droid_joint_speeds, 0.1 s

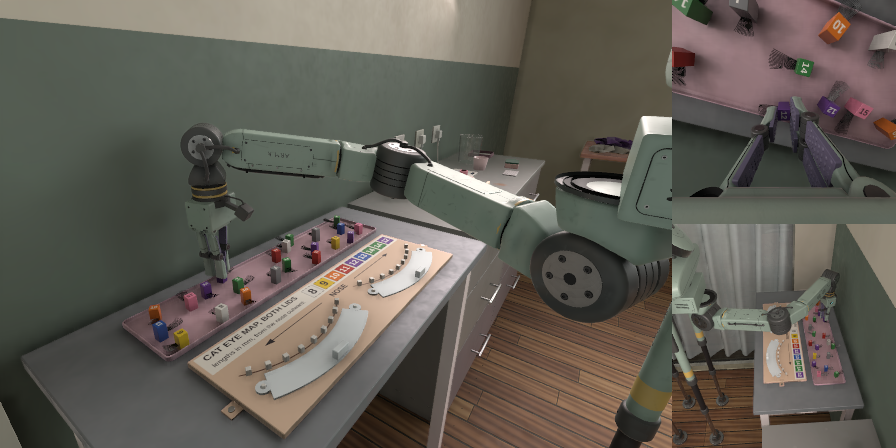R joints 24 97 -84 73 -85 98 -148, 823 138 30, 0 0 -100, -31 95 0, 15. Torso joints 556. Base. Camera 243 509 391, 56 -74 -38, -79 -61 1

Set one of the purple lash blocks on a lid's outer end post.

[-0.02, 0.10, 0.06, -0.06, 0.06, 0.09, -0.02, 0.93, 0.000, 0.000, 0.000, 0.00]
